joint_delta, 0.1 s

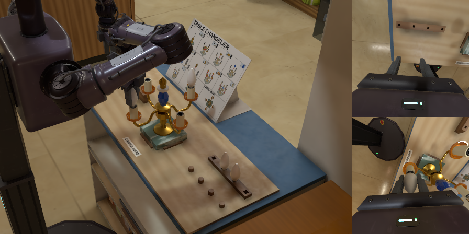R joints 113 15 -105 119 -71 13 76, 348 -2 1036, 2 1 -100, 88 47 2, 33. L joints 130 69 -137 111 -76 9 -51, 420 364 1010, 0 0 -100, 1 -100 0, 52. Torso joints 793. Base. Camera -199 -1228 2022, 40 67 -62, 86 -50 1

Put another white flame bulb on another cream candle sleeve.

R504497495499504504764467 L501500500500499500500500 B500500500
